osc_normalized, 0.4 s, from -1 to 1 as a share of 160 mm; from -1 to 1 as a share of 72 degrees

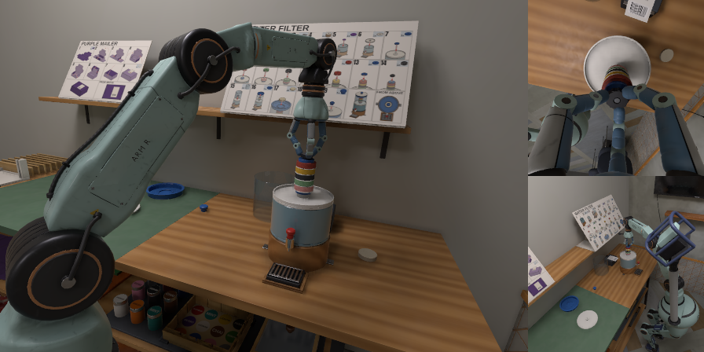R 486 -243 325, -1 1 -100, -24 -97 -1, 24, tips 0 -20 144, 21 6 145, -12 13 144. Base. Camera -274 -387 484, 90 32 -29, 34 -94 5

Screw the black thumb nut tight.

[0.003, -0.004, -0.002, -0.007, 0.004, -0.357, 0.88, 0.000, 0.000, 0.006, -0.016, 0.026, 0.006, -0.017, -0.025, -0.005, 0.000, 0.000, 0.000]
